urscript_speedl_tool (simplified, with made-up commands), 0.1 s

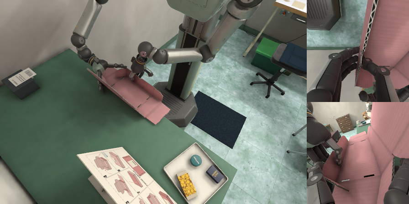R -171 737 629, 79 24 -57, -61 23 -75, 126, tips 0 -91 135, 23 95 134, 0 100 130, -23 93 134. L -67 771 673, -28 96 5, -61 -14 -78, 0, tips 0 10 145, 23 -4 146, 0 -5 145, -23 -6 145. Base. Camera 1577, 6 84 54, 100 -7 0

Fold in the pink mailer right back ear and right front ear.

right: speedl(in_tool([-0.001, -0.015, -0.008, 0.09, -0.02, -0.02]), a=5)
right: rq_move(0)
right: set_thumb([0.000, 0.000, 0.000])
right: set_index([0.000, 0.000, 0.000])
right: set_middle([0.000, -0.018, 0.011])
right: set_ring([0.000, -0.008, 0.010])
left: speedl(in_tool([0.000, 0.000, 0.000, 0.00, 0.00, 0.00]), a=5)
left: rq_move(255)
left: set_thumb([0.000, 0.000, 0.000])
left: set_index([0.000, 0.000, 0.000])
left: set_middle([0.000, 0.000, 0.000])
left: set_ring([0.000, 0.000, 0.000])
set_base([0.000, 0.000, 0.00])
